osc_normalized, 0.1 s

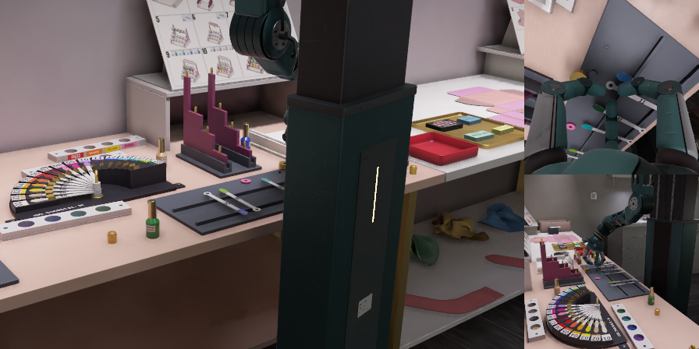R 160 -271 35, 2 -8 -100, -97 22 -4, 20, tips 0 -18 136, 16 9 137, -16 9 137. Base. Camera -746 1039 564, 58 -74 -33, -78 -63 4

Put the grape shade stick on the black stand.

[0.009, 0.001, -0.038, -0.008, -0.012, 0.012, 0.72, 0.000, 0.000, 0.000, 0.000, 0.000, 0.000, 0.000, 0.000, 0.000, 0.000, 0.000, 0.000]
